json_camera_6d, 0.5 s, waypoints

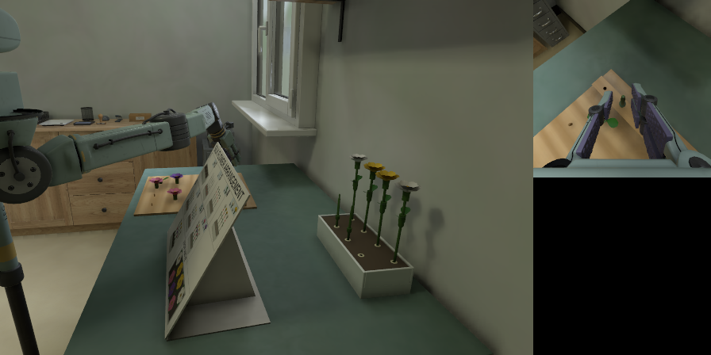R -141 -76 1427, 30 64 71, 84 18 -52, 30. Base. Camera 465, 2 -95 -31
{"arm": {"position": [-0.141, -0.076, 1.427], "rotation": [0.458, -0.748, 0.479, 0.837, 0.183, -0.515], "gripper": 0.030}, "base": [0.000, 0.000, 0.000]}

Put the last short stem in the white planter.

{"arm": {"position": [-0.141, -0.077, 1.427], "rotation": [0.458, -0.749, 0.479, 0.837, 0.183, -0.515], "gripper": 0.000}, "base": [0.000, 0.000, 0.000]}
